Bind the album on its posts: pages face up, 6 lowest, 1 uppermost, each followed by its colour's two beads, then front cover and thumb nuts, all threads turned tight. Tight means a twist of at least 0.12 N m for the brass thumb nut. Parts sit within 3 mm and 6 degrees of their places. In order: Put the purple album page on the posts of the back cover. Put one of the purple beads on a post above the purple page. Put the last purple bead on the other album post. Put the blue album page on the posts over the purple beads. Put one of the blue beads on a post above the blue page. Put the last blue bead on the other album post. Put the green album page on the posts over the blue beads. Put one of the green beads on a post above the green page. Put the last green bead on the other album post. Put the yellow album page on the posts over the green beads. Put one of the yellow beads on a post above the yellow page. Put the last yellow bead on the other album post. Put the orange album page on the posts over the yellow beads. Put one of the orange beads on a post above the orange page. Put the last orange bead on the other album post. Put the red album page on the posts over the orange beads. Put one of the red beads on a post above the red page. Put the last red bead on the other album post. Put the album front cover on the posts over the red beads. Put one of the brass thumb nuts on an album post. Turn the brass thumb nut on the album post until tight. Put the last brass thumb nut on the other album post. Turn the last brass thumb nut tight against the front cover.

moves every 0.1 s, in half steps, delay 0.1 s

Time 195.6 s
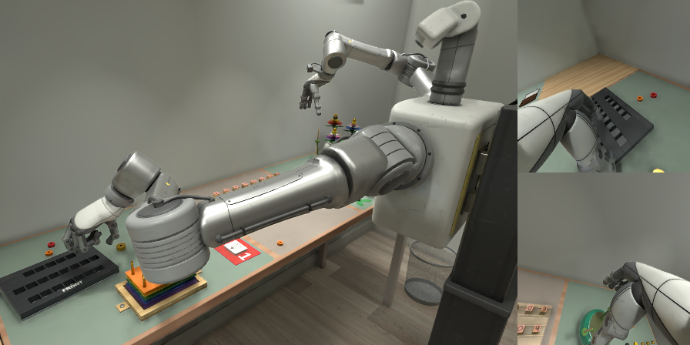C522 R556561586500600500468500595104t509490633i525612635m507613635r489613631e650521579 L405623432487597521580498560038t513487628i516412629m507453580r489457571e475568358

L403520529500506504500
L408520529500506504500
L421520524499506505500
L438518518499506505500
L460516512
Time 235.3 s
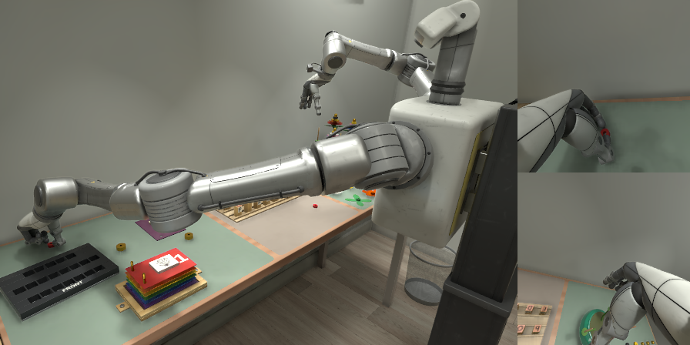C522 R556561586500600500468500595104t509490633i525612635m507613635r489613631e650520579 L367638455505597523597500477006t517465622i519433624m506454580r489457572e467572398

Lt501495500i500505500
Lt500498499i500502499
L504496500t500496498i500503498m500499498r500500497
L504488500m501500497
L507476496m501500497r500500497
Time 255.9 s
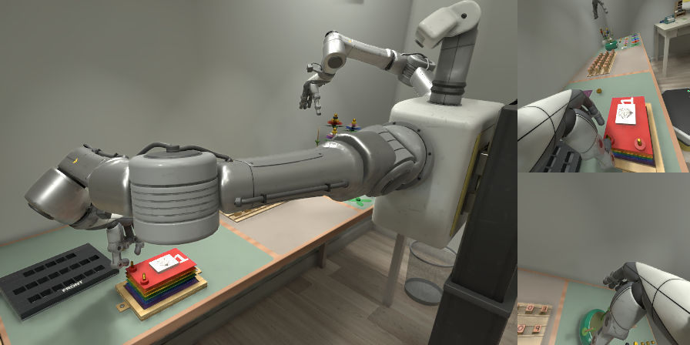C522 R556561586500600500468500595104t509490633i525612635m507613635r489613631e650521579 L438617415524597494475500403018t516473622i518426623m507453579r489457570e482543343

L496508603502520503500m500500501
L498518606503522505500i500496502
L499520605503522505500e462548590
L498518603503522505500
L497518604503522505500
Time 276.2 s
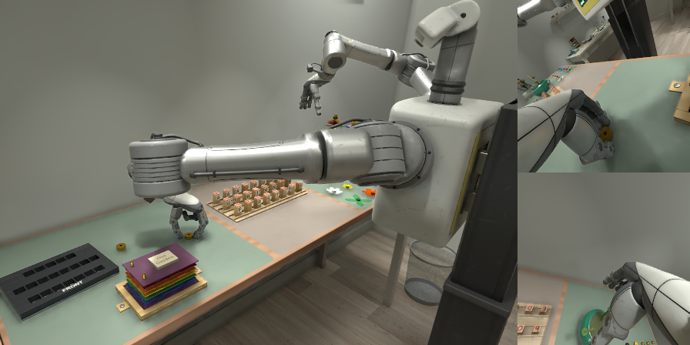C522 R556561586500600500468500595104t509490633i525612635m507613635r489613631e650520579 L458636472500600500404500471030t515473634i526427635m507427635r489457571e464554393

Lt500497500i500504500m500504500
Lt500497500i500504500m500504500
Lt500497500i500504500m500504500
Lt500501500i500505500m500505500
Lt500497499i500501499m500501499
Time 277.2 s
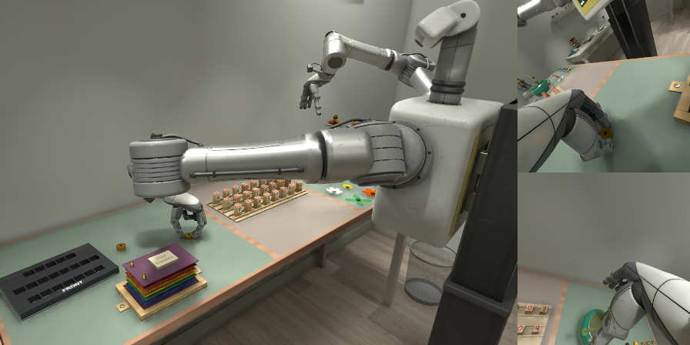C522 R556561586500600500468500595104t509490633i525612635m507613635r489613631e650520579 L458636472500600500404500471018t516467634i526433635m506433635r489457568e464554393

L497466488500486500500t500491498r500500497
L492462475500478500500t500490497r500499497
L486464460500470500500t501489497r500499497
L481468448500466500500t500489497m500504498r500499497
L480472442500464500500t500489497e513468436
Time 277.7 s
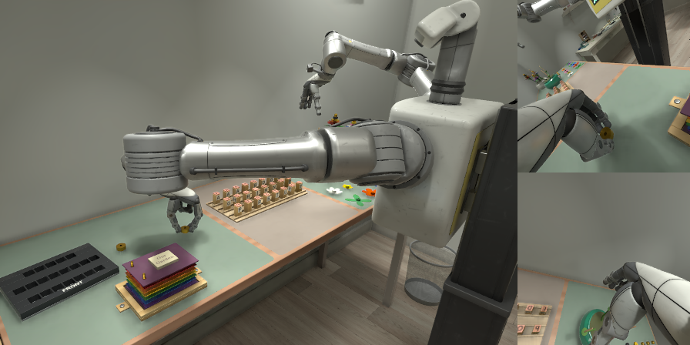C522 R556561586500600500468500595104t509490633i525612635m507613635r489613631e650520579 L456627467500600500410500456018t516468634i526434635m507434635r489456564e465548384

L479476441502464499500t500489497r500499498e518466436
L478478439502464499500t500489497
L479480438500464500500t500489497r500498499
L478480439500464500500t500489497
L478482439500464500500t500489497
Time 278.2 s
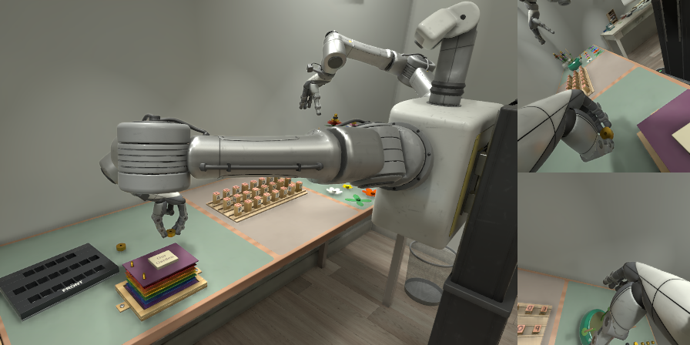C522 R556561586500600500468500595104t509490633i525612635m507613635r489613631e650521579 L450621450500600500431500428018t516468634i526434635m507434635r489454561e470539364

L478480439500464500500t500489497
L479480441500466500500t500489497
L479480441500466500500t500489497
L479480441500464500500t500489497
L479480438500464500500t500489497
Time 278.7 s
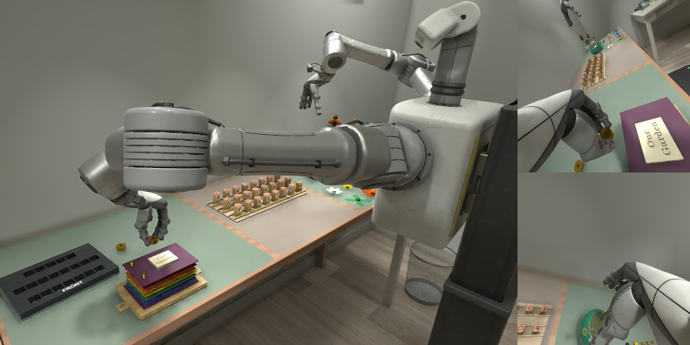C522 R556561586500600500468500595104t509490633i525612635m507613635r489613631e650521579 L444617435500600500456500410018t516468634i526434635m507434635r489453560e479531349

L479480438498464501500t500489497
L479482441498464501500t500489497
L480484447500468500500t500489497m500504499
L484488454500474500500t500489497
L489492465500480500500t500489497
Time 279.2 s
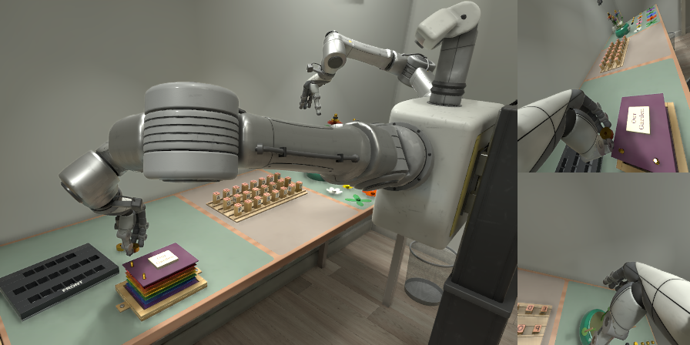C522 R556561586500600500468500595104t509490633i525612635m507613635r489613631e650521579 L437612418500600500491500400018t516468634i526434635m507434635r489453560e489523339

L493496476500486500500t500490497m500505498
L497498488498492501500t499490497
L500498493t499490497
L502498496t499489497
L502498499500500500500t499489497
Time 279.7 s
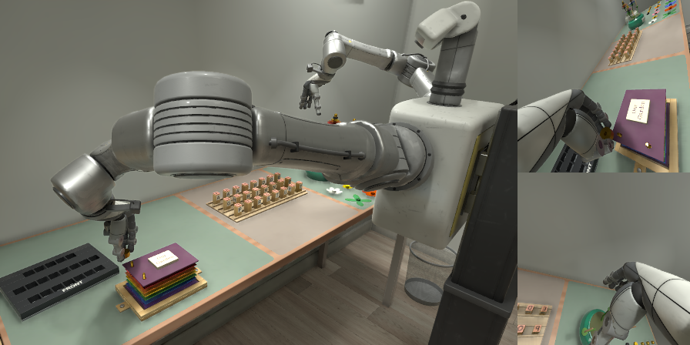C522 R556561586500600500468500595104t509490633i525612635m507613635r489613631e650521579 L435611412500600499503499400018t516468634i526434635m507434635r489453560e492521336

Lt499489497
L503498501t499489497
Lt499489497
Lt499489497
Lt499489497
L504498500t499489497
L509500499t499489497
L512500500t499490497
L514500501t499490497
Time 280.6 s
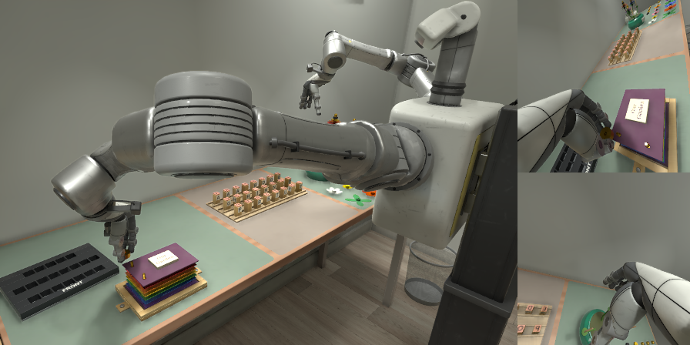C522 R556561586500600500468500595104t509490633i525612635m507613635r489613631e650521579 L435612411500600499503499400018t516468634i526434635m507434635r489453560e492521336

L514502501t499489497
L513502502t499489497
L513502502t499490497
L509502499t499490497
L504502500t499490497
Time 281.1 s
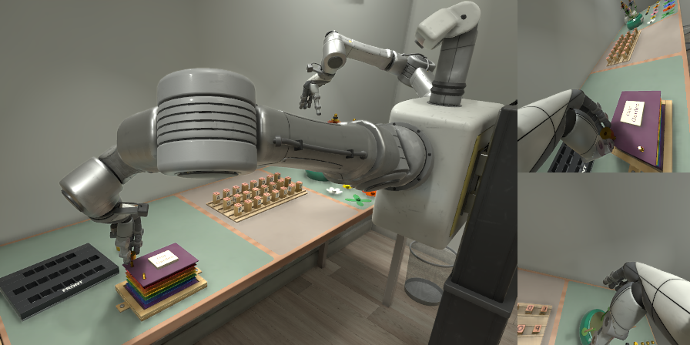C522 R556561586500600500468500595104t509490633i525612635m507613635r489613631e650521579 L438613412500600499503499400018t516468634i526434635m507434635r489453560e493521336

L503502501t499490497
L503502501t499490497
L502502499t499490497
L502502499t499490498
L503504501t499490498
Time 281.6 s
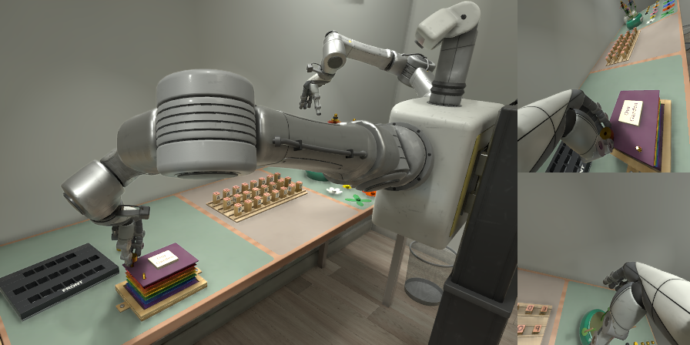C522 R556561586500600500468500595104t509490633i525612635m507613635r489613631e650521579 L439614412500600499503499400018t516468633i526434635m507434635r489453560e493521336

L503504501t499489498
L504504500t499489497
L503504498t499489497
L502504499t499489497
L502504499t499489497
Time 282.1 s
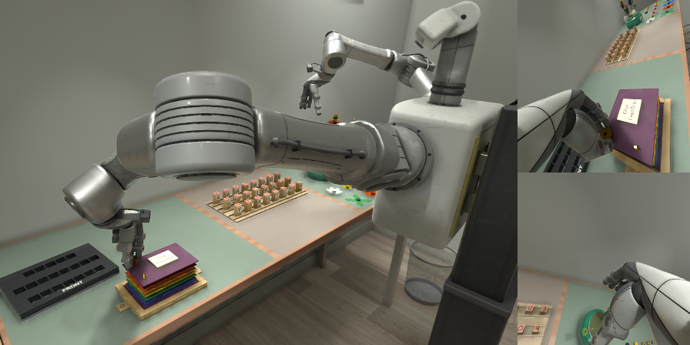C522 R556561586500600500468500595104t509490633i525612635m507613635r489613631e650521579 L439616412500600499503499400018t516468634i526434635m507434635r489453560e492521336

L503504501t499489497
L503496501t499489497
L502496499t499489497i499505499m500504499
Lt499489497
Lt499489497
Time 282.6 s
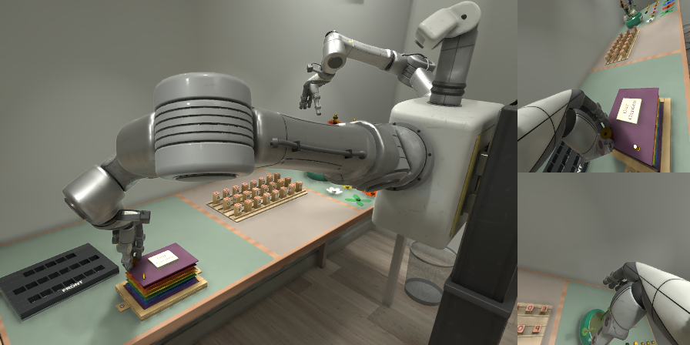C522 R556561586500600500468500595104t509490633i525612635m507613635r489613631e650521579 L439617412500600499503499400018t516468634i526434635m507434635r489453560e492522336

Lt499489497
Lt498489497
L502498499500516500500t499487497i499507498m499505498
L502498499500554500500t499487496
L503498501500588500500t499487496m500506497
L501500502500602500500t499487496
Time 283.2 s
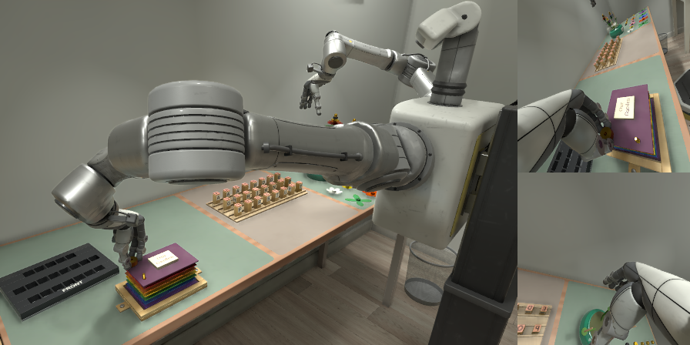C522 R556561586500600500468500595104t509490633i525612635m507613635r489613631e650521579 L439616412500600499476499403017t516467634i526434636m506434635r489453560e490524338

L501498502500604500500t499487497m500506498
L503498501499604498500t498487496
L503498501497604499500t498487496e451538571
L503498501498604501500t498487496
L503498501498604501500t498487496
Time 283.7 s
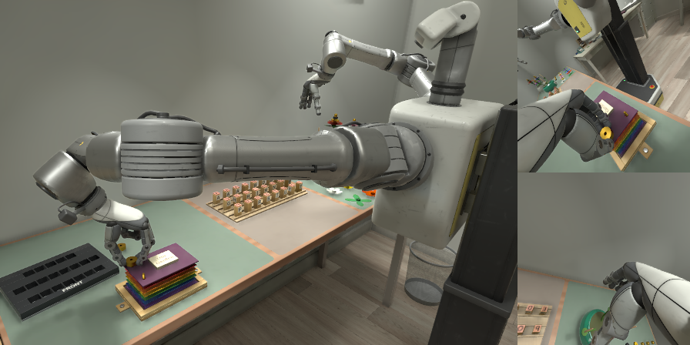C522 R556561586500600500468500595104t509490633i525612635m507613635r489613631e650521579 L439616412500600501406500466017t516467634i526434636m507434635r489453560e476535353

L503498501498604501500t498487496
L503498501497604502500t498487496
L503498501497604502500t498487497e483512538
L503498501498604501500t498487497
L503498501498602501500t498487497m500505498
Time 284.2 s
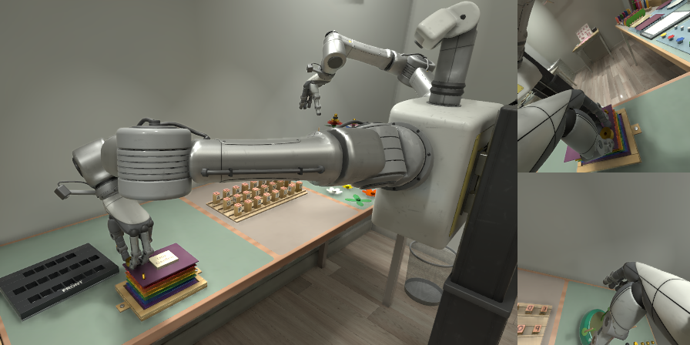C522 R556561586500600500468500595104t509490633i525612635m507613635r489613631e650521579 L439617412500600501419499559017t516468634i526434636m507434635r489453560e471541364

L503498501498588501500t498487496
L504498502498548501500t498487496
Lt498487496
L503498501t498487496i498507497
Lt498487496
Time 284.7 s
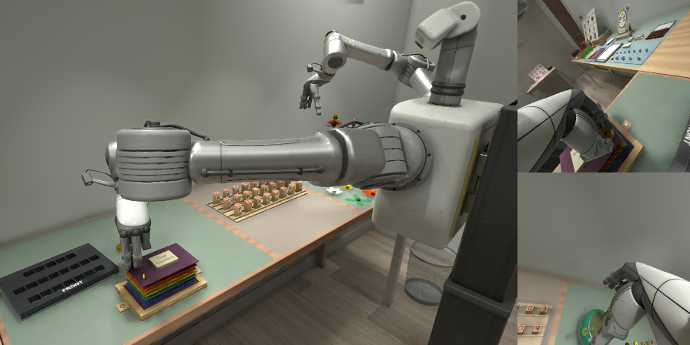C522 R556561586500600500468500595104t509490633i525612635m507613635r489613631e650521579 L439617412500600500457500590017t516467634i526434636m507434635r489453560e470541364

Lt499492498i499505499m500503499
Lt500499500i500501500m500501500
L503496501t500501500i501500500m500499500
Lt500501500
Lt500501500i500499500m500499500
Lt500501500m500499500
L502496499500486500500t499504500i499496500m500496500
L502498499500448500500i499493500m500494500r500502504e495498512
L502498499500414500500i499495500r500503507
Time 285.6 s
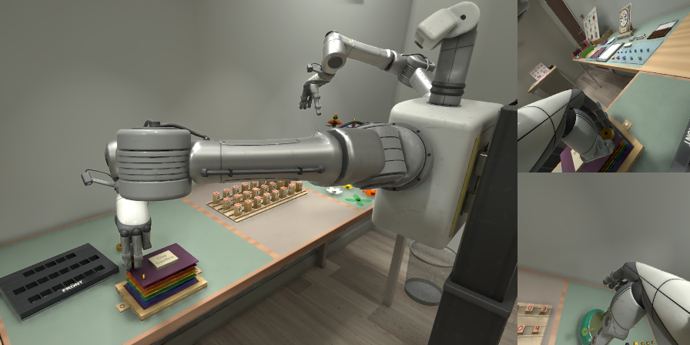C522 R556561586500600500468500595104t509490633i525612635m507613635r489613631e650521579 L439616412500600500453500588023t515470634i526430636m507431636r489453560e470541365

L502498499500402500500i500498500r500503507
L503498498500402500500r500501506
L503498498500402500500r500500504
L503498498503402501500e511484472
L502498496503402501500
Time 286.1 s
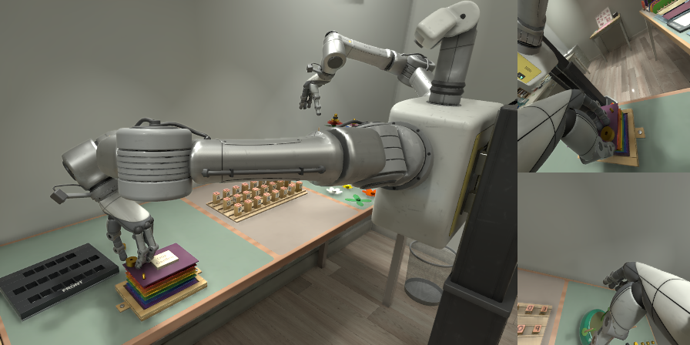C522 R556561586500600500468500595104t509490633i525612635m507613635r489613631e650521579 L439616412500600499402500521031t515473634i526426636m507426636r489456570e471540362

L501496497500402500500r500500501
L502496499502402499500
L502498499503400501500
L502498496501402502500
L503496498501402502500
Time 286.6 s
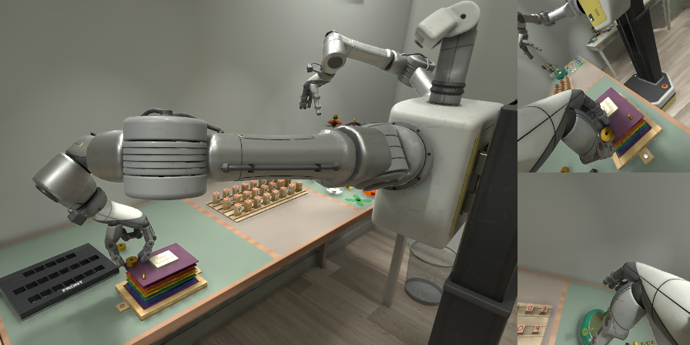C522 R556561586500600500468500595104t509490633i525612635m507613635r489613631e650521579 L439616412500600499419500441031t515473634i526426636m507426636r489456571e479533349

L503496498503400501500
L503498498503406501500
L503498498501418502500
L503498498499428503500
L504498500502446503500
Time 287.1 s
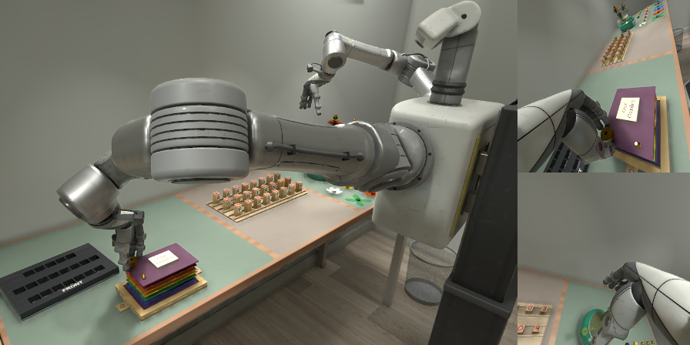C522 R556561586500600500468500595104t509490633i525612635m507613635r489613631e650521579 L438616412501600499504499400031t515473634i526426636m507426636r489456571e492522336

L506496503504474502500
hold
hold
hold
L503498498501500502500t501497500i500505500m500504500
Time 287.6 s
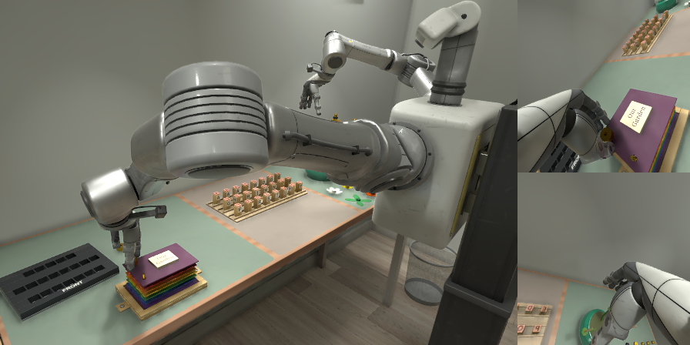C522 R556561586500600500468500595104t509490633i525612635m507613635r489613631e650521579 L439616412501600500528499404031t515473634i526426636m507426636r489456571e495519334

Lt501495500i500507500m500506500
L504498500499500503500t501495500i500507499m500506499
Lt501496500i500507499m500506499
Lt501496500i500506500m500501500
Lt500499500i499500500m500501500
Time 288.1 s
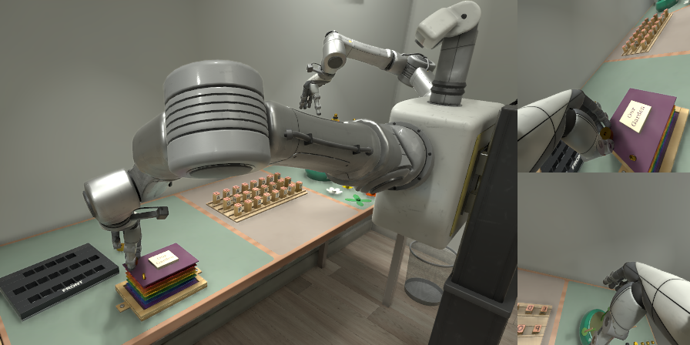C522 R556561586500600500468500595104t509490633i525612635m507613635r489613631e650521579 L439616412499600500528500404020t515469634i526433635m507431636r489456571e496519334

Lt501494498i499501499m500503498r500500499
L502498499500504500500t501488496i499503498m500506497r500500497
L501498497500526500500t501485496i499506498m500507497
L502498499500550500500t501487496r500500497
L501498502500564500500t501487497i499507498m499508498r500500497
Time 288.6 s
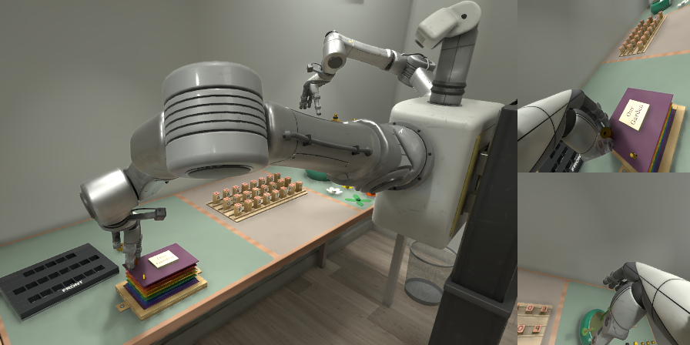C522 R556561586500600500468500595104t509490633i525612635m507613635r489613631e650521579 L439617411499600499521500402018t516467634i526434635m507432635r489456569e495520334

L501496502500578500500t501488496r500500497
L503496501502592499500t501487496m500507497r500500497e447540548
L503498501501598497500t501487496r500499497
L501496502499600498500t501487496i499505498r500499497
L503498501497600499500t501487496r500499497
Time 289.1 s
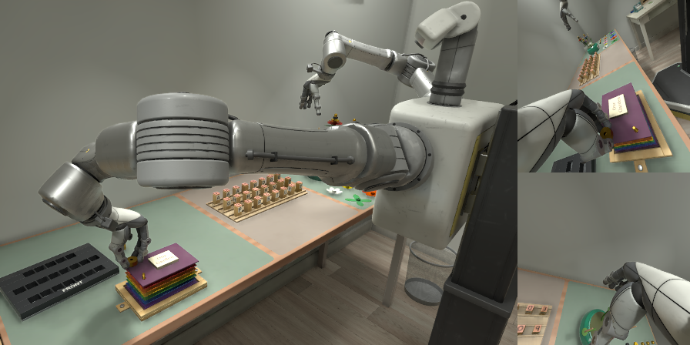C522 R556561586500600500468500595104t509490633i525612635m507613635r489613631e650521579 L439616412499600501447501415017t516467634i526435635m507432635r489456564e484528343

L503498501498600501500t500487496
L503496501498600501500t500487497r500499498
L503496501497600499500t500487497
L503498501497598499500t500487497r500499499e471524557
L503498501498598501500t500487496
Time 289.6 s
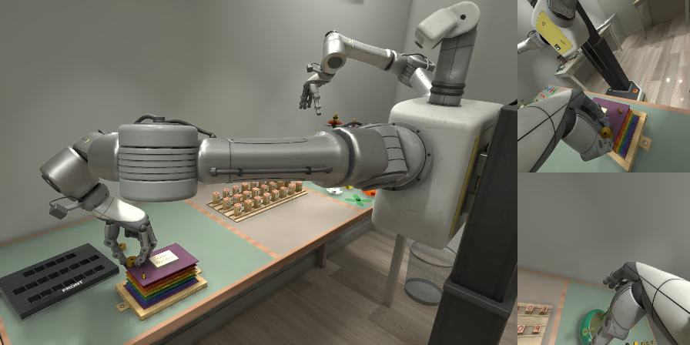C522 R556561586500600500468500595104t509490633i525612635m507613635r489613631e650521579 L439616412500600502400500493017t516467634i526435635m507432635r489454561e473539358

L504496502498600501500t500487496
L504496502498600501500t500487496e489508528
L503498501498600501500t500487496
L504498500498594501500t500487496
L504496500498562501500t500487496
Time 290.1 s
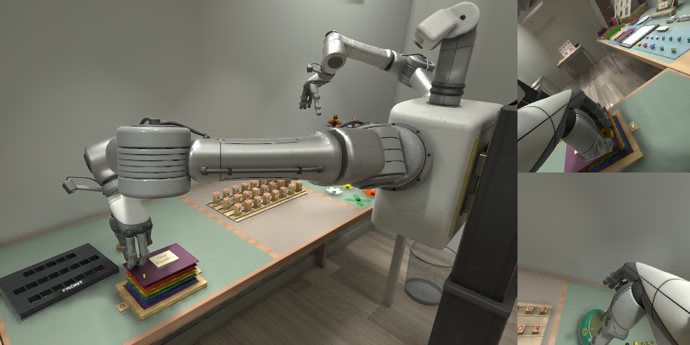C522 R556561586500600500468500595104t509490633i525612635m507613635r489613631e650521579 L439616412501600501435500576017t516467634i526435635m507432635r489454560e470541365

L504498500t500487496
Lt500487496
Lt500487496
L503498501t500490497i499505499m499506498
Lt500496499i499502499m500502499
Lt500501500i500500499m501500500
L503496501i500499500m501499500
Lt500501500m500499500
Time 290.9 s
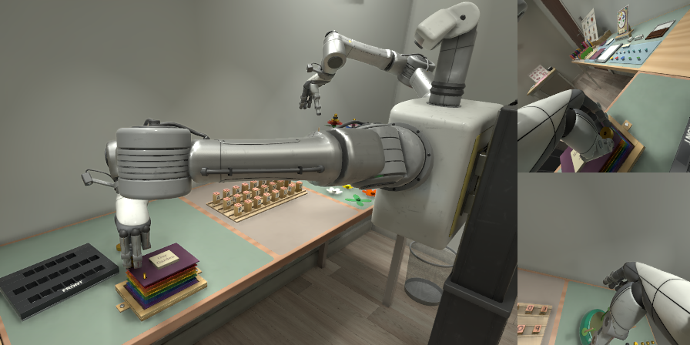C522 R556561586500600500468500595104t509490633i525612635m507613635r489613631e650521579 L439616412501600500457500590019t516467634i526434635m507431635r489454560e470541365

Lt500501500i500499500
L503498498500496500500t500502500i500498500m500498500
L503498498500462500500t499503500i500496500m500497500
L502498499500422500500
L500498500500404500500i500497500r500501502e499496505
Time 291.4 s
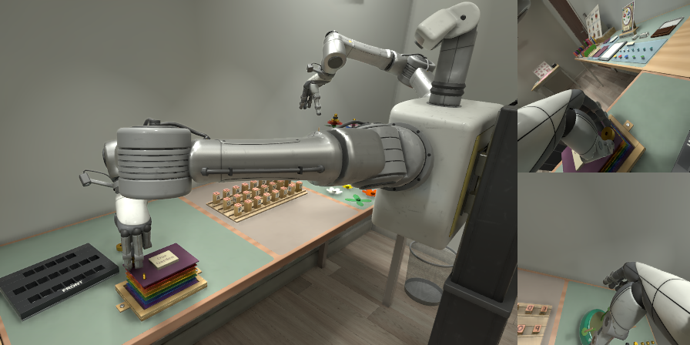C522 R556561586500600500468500595104t509490633i525612635m507613635r489613631e650521579 L439616412501600500447500585025t515470634i527430635m507429635r489454560e470541365

L502498499500400500500i499498500m500499500r500501506
L503496498500400500500t500501500r500503507
L503498498500400500500r500502507
L501498497501400502500r500501505
L501496497503400501500e525478452
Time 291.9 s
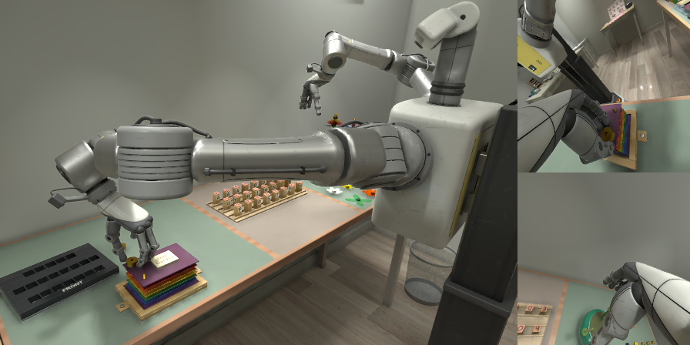C522 R556561586500600500468500595104t509490633i525612635m507613635r489613631e650521579 L439616412500600500400500508029t515472634i526427635m507427635r489457568e472539361

L502496499503400501500r500500502
L503498498503400501500
L503496498503400501500
L503496498503398501500
L503496498501398502500
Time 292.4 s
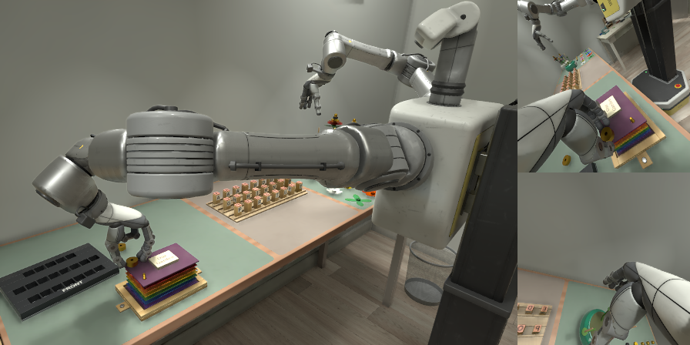C522 R556561586500600500468500595104t509490633i525612635m507613635r489613631e650521579 L439616412500600500436500424029t515472634i526427635m507427635r489457571e482531346

L503498498501402502500
L504498500501418502500
L504498500502434503500
L502498499502442503500
L503496501503454501500
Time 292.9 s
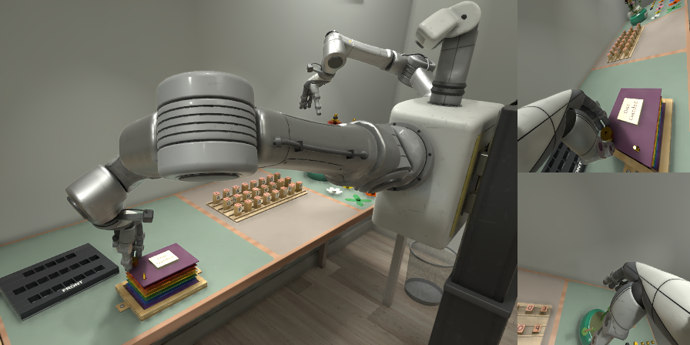C522 R556561586500600500468500595104t509490633i525612635m507613635r489613631e650521579 L439616411500600499513499401029t515472634i526427635m507427635r489457571e494521335

L506496503503476501500
hold
hold
L503498498499500503500m500501500
L503500498t501496500i500504500m500505500
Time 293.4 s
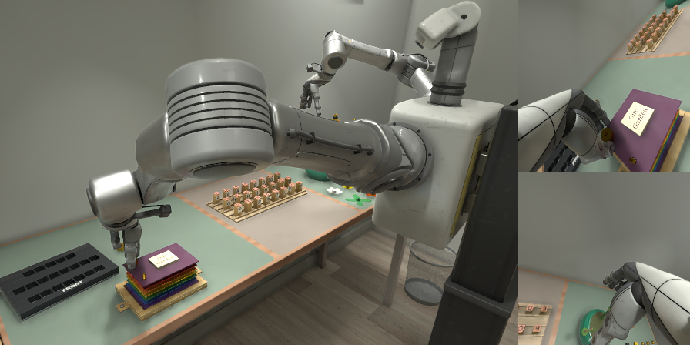C522 R556561586500600500468500595104t509490633i525612635m507613635r489613631e650521579 L439616412500600500534500406029t515472634i526427635m507427635r489457571e496519333

hold
Li500504500m500505500
Lt500497500i500504500
Lt500497500i500504500m499500499
Lt500502500i500505500
